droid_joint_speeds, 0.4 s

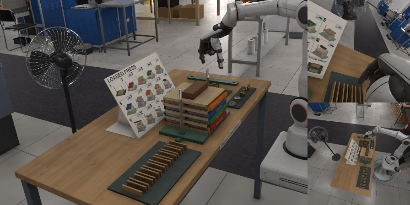R joints 28 -2 103 -3 49 -26, 582 -225 217, 1 2 -100, 94 -33 0, 72, tips 21 -4 177, 22 117 178, 9 62 105, -14 57 94, -30 55 85. Torso joints 425. Base. Camera -132 1271 762, 53 -74 -41, -83 -56 -8

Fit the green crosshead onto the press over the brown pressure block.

[0.04, 0.45, -0.41, -0.60, -0.03, 0.98, 0.53, 0.000, 0.033, 0.005, 0.003, -0.025, -0.012, -0.001, 0.001, -0.006, 0.000, -0.001, -0.004, -0.001, 0.003, -0.005, 0.000, 0.000, 0.000, 0.000]
